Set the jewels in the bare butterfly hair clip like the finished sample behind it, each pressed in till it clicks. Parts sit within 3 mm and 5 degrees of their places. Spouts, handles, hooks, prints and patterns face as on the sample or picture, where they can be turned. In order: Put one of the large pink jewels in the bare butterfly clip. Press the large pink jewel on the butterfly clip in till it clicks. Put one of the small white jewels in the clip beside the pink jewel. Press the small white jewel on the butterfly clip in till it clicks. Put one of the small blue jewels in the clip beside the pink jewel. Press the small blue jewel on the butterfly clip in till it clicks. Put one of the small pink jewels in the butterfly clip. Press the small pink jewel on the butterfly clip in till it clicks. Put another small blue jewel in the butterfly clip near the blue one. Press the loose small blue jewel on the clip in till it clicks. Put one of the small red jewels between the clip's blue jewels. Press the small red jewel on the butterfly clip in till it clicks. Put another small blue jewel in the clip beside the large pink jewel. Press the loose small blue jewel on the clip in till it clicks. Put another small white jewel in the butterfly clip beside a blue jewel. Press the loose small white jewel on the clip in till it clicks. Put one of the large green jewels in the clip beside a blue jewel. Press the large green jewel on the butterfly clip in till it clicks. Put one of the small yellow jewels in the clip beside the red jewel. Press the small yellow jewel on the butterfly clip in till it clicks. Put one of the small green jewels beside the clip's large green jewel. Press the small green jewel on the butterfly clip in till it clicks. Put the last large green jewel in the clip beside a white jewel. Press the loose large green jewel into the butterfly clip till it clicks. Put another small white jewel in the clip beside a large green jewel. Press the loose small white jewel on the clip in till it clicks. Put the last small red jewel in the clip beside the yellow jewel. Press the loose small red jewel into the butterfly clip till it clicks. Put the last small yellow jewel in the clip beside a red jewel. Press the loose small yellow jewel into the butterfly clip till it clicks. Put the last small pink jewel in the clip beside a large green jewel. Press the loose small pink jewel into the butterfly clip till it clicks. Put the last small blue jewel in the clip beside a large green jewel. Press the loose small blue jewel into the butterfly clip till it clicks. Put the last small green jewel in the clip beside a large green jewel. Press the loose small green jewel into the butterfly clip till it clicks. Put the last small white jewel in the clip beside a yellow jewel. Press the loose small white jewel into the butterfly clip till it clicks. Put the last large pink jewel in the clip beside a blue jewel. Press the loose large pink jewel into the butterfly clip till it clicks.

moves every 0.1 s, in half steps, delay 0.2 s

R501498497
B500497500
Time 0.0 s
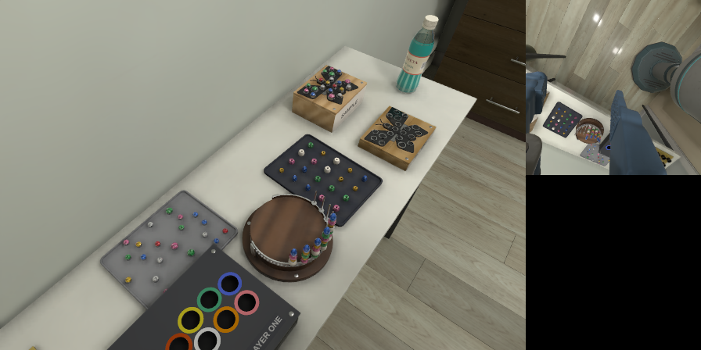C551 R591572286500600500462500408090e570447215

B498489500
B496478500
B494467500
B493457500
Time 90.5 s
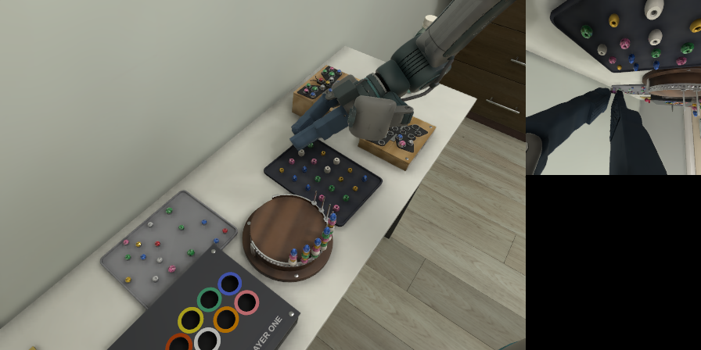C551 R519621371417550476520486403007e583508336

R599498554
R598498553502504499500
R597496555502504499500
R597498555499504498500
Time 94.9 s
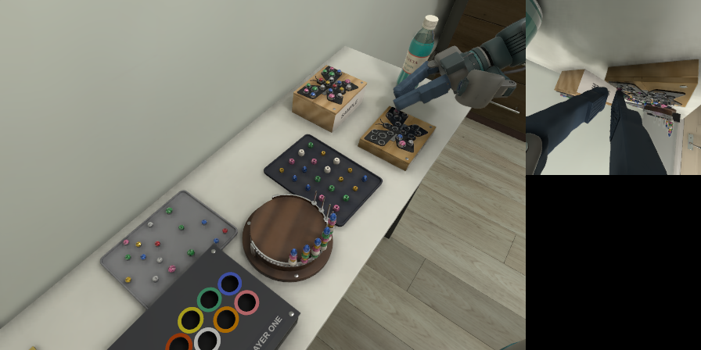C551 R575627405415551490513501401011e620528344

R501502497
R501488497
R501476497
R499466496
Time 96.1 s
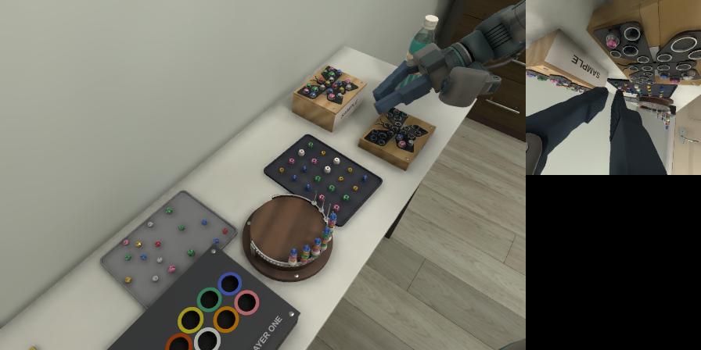C551 R558621393417552480523499403011e611518342

R412498434494484499500
R412496434496484498500
R411496435497484499500
R411496435497484499500
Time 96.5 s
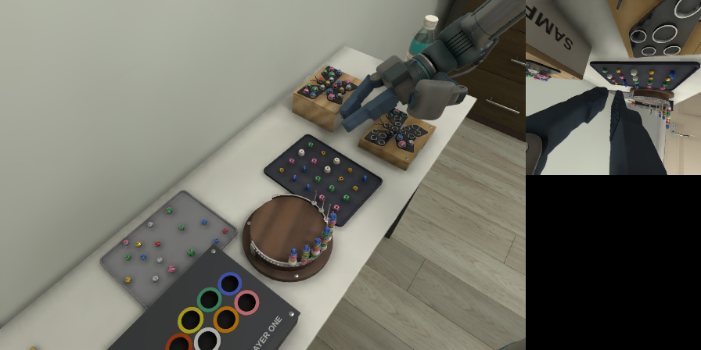C551 R540621380420552469533495406011e599514341

R413498435496484498500
R413496435496486498500
R411496435497486499500
R411496435496484501500
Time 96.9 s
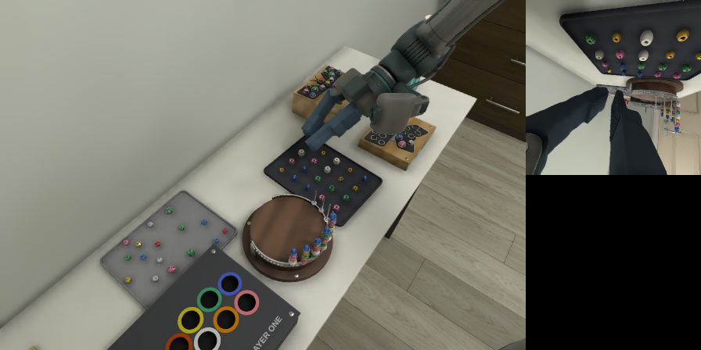C551 R521621366425552459544492410011e585512338

R412498434496484501500
R413500435496484498500
R412506434496486498500
R412512436497486499500
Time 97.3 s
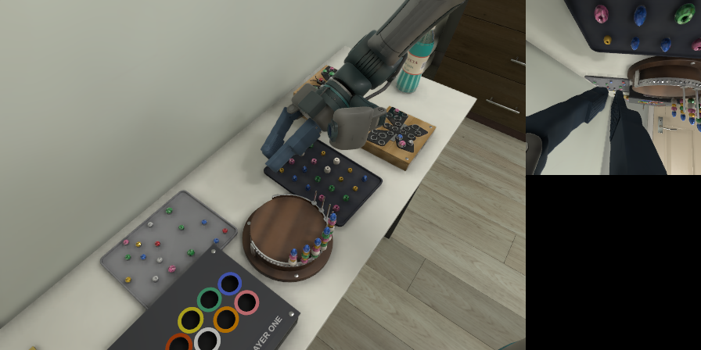C551 R502621353430551449553490416011e571512334

R414522437497486499500
R419526441497486499500
R432526449499488498500
R447522461499492498500
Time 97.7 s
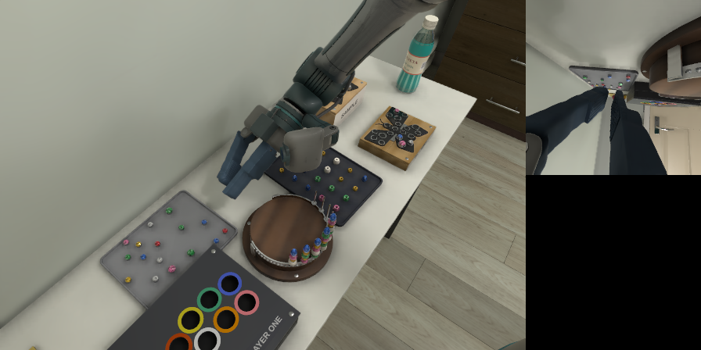C551 R484625340437551441562487423011e557516329

R468514473500496500500
R483508485500498500500
hold
R499498496
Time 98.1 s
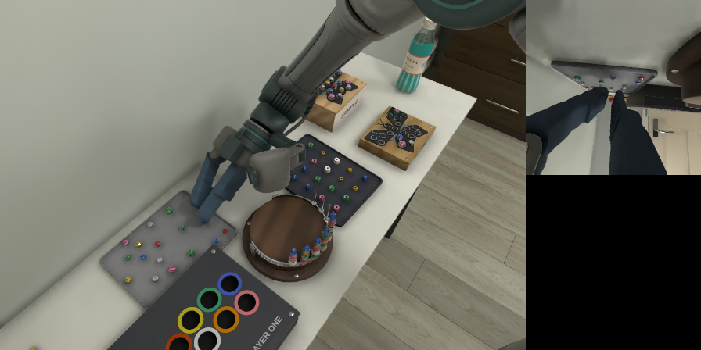C551 R474630333441551437566486426011e548522326

hold
R501498497
hold
R498506497
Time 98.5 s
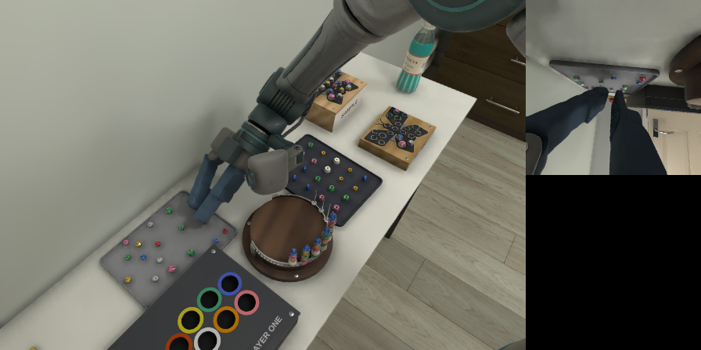C551 R474630332441551437566485426011e548522325

R496514493
R496518493
R498516497499500503500
R501510497
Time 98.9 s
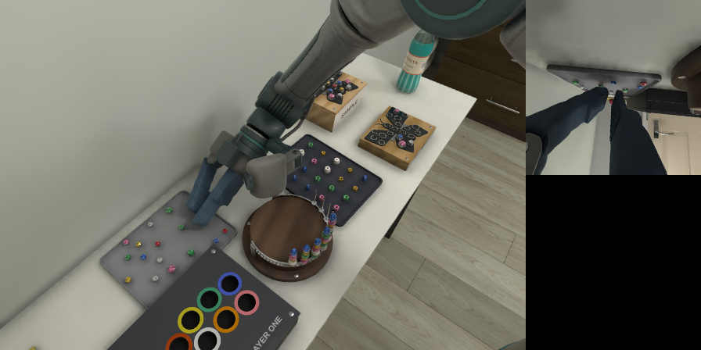C551 R473632332441551437566485427011e547524326

R501508497
R499502498
hold
R499500498
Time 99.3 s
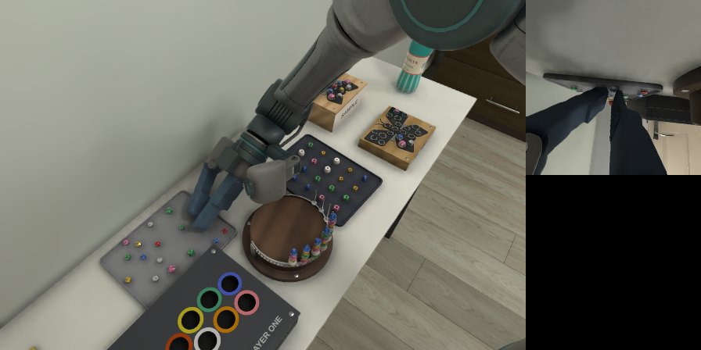C551 R473635332441550437566486427011e546527326

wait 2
R500498500500500500503
R500498500502500499503
R500500500502500499503
R501498497500500500495
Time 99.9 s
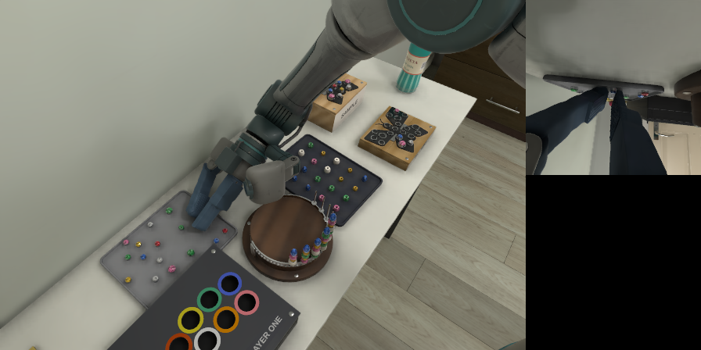C551 R473635332441550437566486427011e546528326

hold
hold
R501498497500500500497
hold
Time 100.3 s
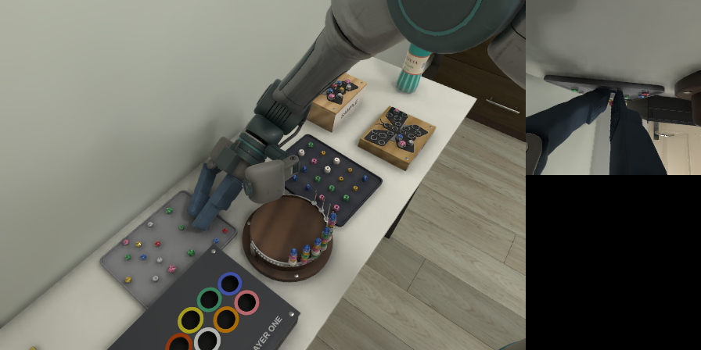C551 R472635332441550437566485427007e546528326

R498500497500500500508
hold
hold
hold
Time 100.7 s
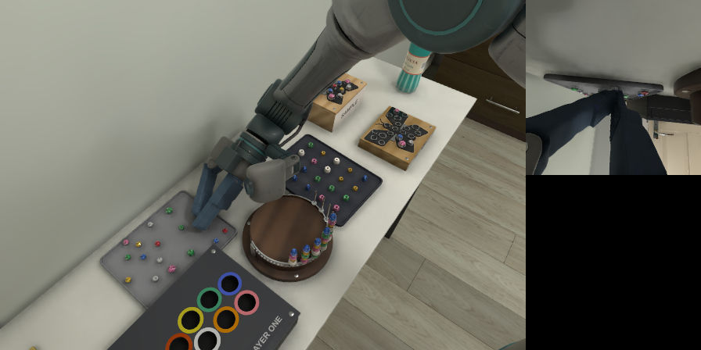C551 R473635332441550436567485427000e546528326

hold
R503492498500500500504
R503488498
R506480498502500499500
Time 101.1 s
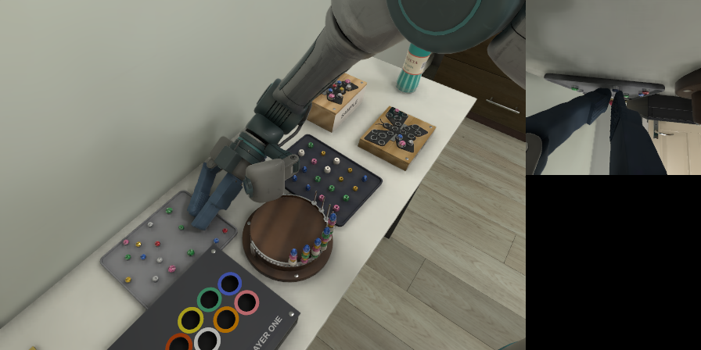C551 R472635332441550436567485427006e546528326

R509476499503500498500
R509478499
R506486498
hold
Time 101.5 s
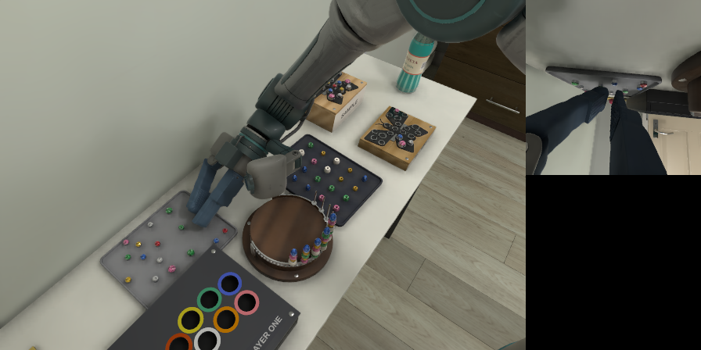C551 R473632332441550437566485427010e547524326

R502496499
hold
hold
R499506496
R497512495501500502500
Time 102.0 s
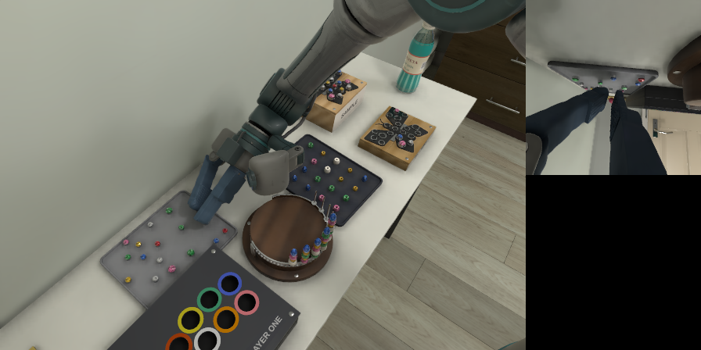C551 R474630332442551437566485427010e548523326

R498516497
R499514498
R501512497
R501508497
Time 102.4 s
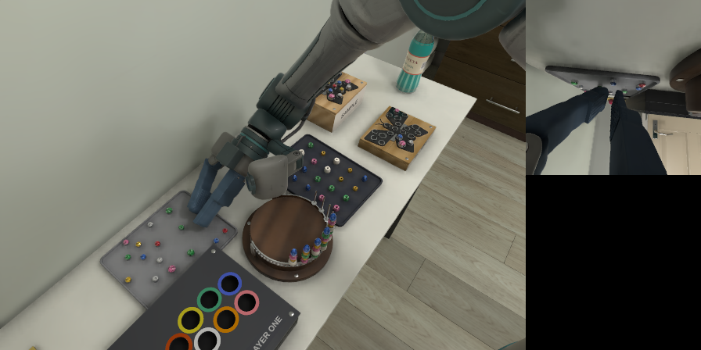C551 R474632332441551437567486427010e547525326

R501504497
hold
R499500498
R498498501
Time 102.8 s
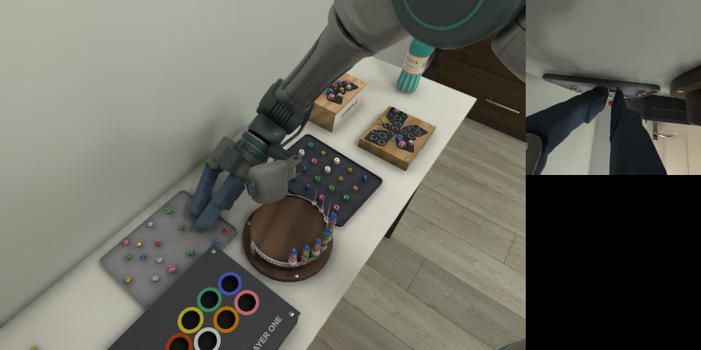C551 R474635332441551437567486427010e547527326

hold
hold
R501498497
hold
